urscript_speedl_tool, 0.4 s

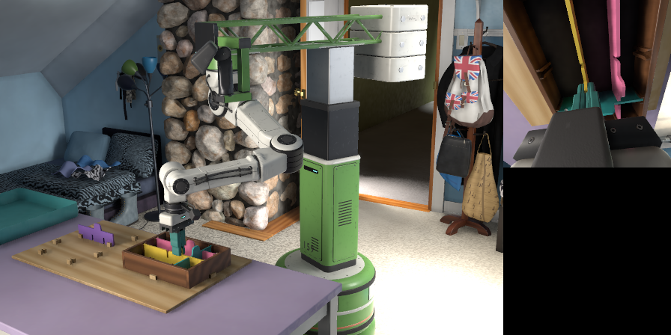R -230 714 1691, 0 100 0, 58 0 82, 4. Base. Camera 1526, -1 27 96, 100 3 0

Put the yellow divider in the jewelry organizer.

speedl(in_tool([0.000, 0.000, 0.006, 0.00, 0.00, 0.00]), a=5)
rq_move(213)
set_base([0.000, 0.000, 0.000])
